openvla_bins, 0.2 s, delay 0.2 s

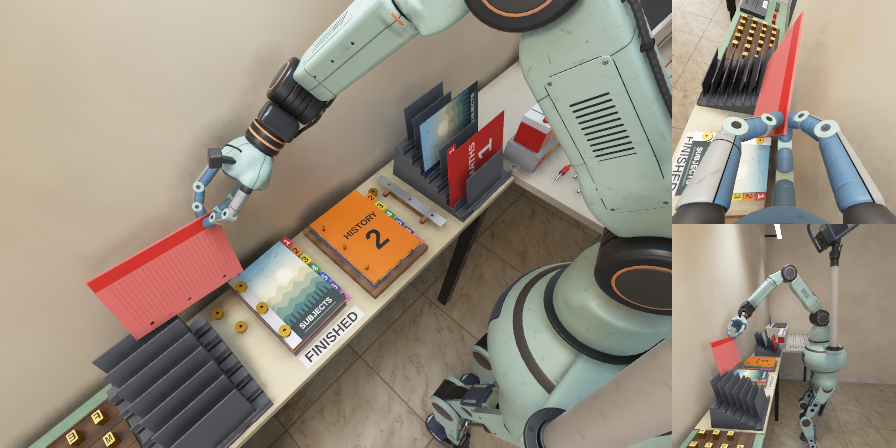R -211 -11 657, -62 74 24, -49 -61 63, 0, tips 0 -9 145, 5 4 146, -5 4 145. Base. Camera 803, -6 -57 -82

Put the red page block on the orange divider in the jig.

165 120 145 107 135 146 76 128 128 128 128 128 128 128 128 128 128 128 128
